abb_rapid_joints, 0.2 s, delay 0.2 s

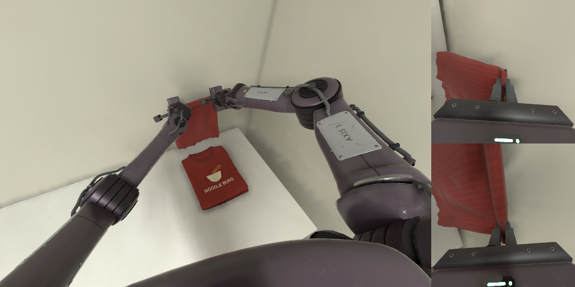R joints 90 21 -126 50 -10 -8 -149, 838 -187 1148, 83 15 -53, 52 9 85, 8. L joints 56 -7 -52 40 17 -50 -45, 804 12 1147, 83 15 -53, 52 9 85, 7. Torso joints 943. Base. Head -15 50. Camera 134 -22 1649, 62 -17 -77, -26 -97 0
T_ROB_R: MoveAbsJ [89.6,21.4,-125.8,50.4,-9.5,-8.0,-148.5], vmax, fine, tool0;
T_ROB_R: g_MoveTo 7.9;
T_ROB_L: MoveAbsJ [55.6,-7.0,-52.1,40.5,17.5,-50.2,-45.0], vmax, fine, tool0;
T_ROB_L: g_MoveTo 6.8;
Set_torso [942.7];
Set_base [0.0,0.0,0.0];
Set_head [-15.1,50.0];

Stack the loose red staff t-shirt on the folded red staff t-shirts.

T_ROB_R: MoveAbsJ [90.8,24.5,-126.4,56.8,-9.6,-11.0,-148.6], vmax, fine, tool0;
T_ROB_R: g_MoveTo 4.0;
T_ROB_L: MoveAbsJ [52.5,-4.7,-53.3,47.2,19.3,-53.4,-45.9], vmax, fine, tool0;
T_ROB_L: g_MoveTo 4.0;
Set_base [0.0,0.1,0.0];
Set_head [-15.0,50.0];
